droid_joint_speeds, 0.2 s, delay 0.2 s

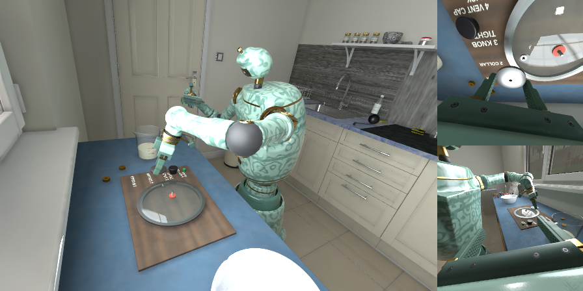R joints 24 42 18 117 -82 110 -94, 401 -244 232, -6 99 -9, 99 7 14, 110. L joints 117 50 -104 113 -129 86 -140, 569 218 104, 35 -2 -94, 3 100 -1, 58. Torso joints 185. Base. Camera 514 903 526, -22 -88 -42, -98 19 12

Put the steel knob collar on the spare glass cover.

[0.00, 0.00, 0.00, 0.00, 0.00, 0.00, 0.00, 0.00, 0.12, 0.50, -0.06, 0.27, -0.10, 0.17, 0.00, 0.56, 0.000, 0.000, 0.000, 0.00]
